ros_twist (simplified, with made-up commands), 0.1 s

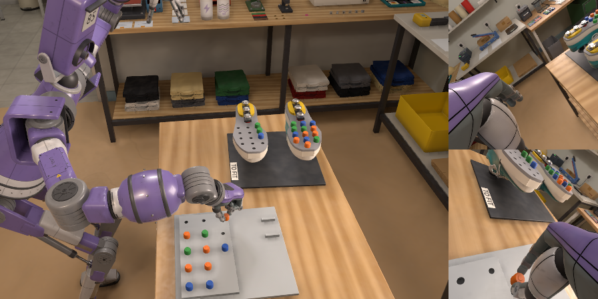R 570 -393 71, 3 3 -100, 75 66 4, 5, tips 15 31 124, 16 58 126, 6 44 67, -10 40 59. L 421 330 358, 0 0 -100, -100 0 0, 96, tips 15 12 123, 21 -106 124, 4 -106 125, -13 -107 122. Base. Camera 494 -1205 911, 7 79 -60, 100 -10 -1

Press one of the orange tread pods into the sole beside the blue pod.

right_twist: {linear: {x: 0.105, y: 0.168, z: 0.131}, angular: {x: 0.00, y: 0.00, z: 0.00}}
right_gripper: {position: 0.000}
right_thumb: {thumb_x: 0.000, thumb_y: 0.000, thumb_z: 0.000}
right_index: {index_x: 0.000, index_y: 0.000, index_z: 0.000}
right_middle: {middle_x: 0.000, middle_y: 0.000, middle_z: 0.000}
right_ring: {ring_x: 0.000, ring_y: 0.006, ring_z: -0.011}
left_twist: {linear: {x: 0.000, y: 0.000, z: 0.000}, angular: {x: 0.00, y: 0.00, z: 0.00}}
left_gripper: {position: 0.096}
left_thumb: {thumb_x: 0.000, thumb_y: 0.000, thumb_z: 0.000}
left_index: {index_x: 0.000, index_y: 0.000, index_z: 0.000}
left_middle: {middle_x: 0.000, middle_y: 0.000, middle_z: 0.000}
left_ring: {ring_x: 0.000, ring_y: 0.000, ring_z: 0.000}
cmd_vel: {linear: {x: 0.000, y: 0.000}, angular: {z: 0.00}}
